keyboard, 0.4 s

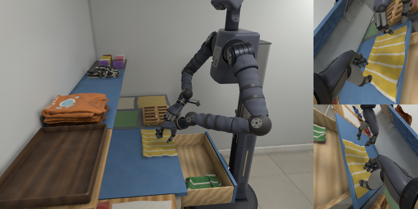R 81 679 1212, -29 96 -7, -58 -23 -78, 36, tips 15 21 125, 21 73 126, 4 72 125, -13 73 121, -27 75 109. L 28 671 1035, -35 94 -2, 73 26 -63, 36, tips 15 -22 124, 21 -72 125, 4 -72 125, -13 -73 122, -28 -75 109. Base. Camera 1556, -1 41 91, 100 2 0

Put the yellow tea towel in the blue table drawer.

R> a4 f1 s24 i4 q14 l6 L> a35 f2 w23 k4 e14 l5
